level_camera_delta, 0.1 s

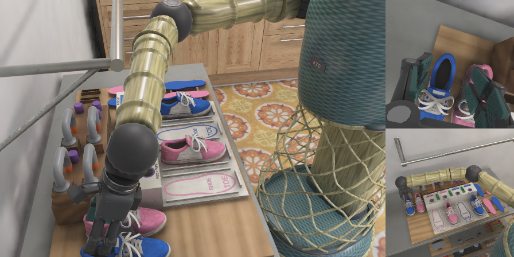R -193 601 418, -39 92 -7, -17 0 99, 64. Base. Camera 721, 0 63 78, 100 0 0

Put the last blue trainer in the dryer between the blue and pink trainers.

R497500496499500502500 B500500500
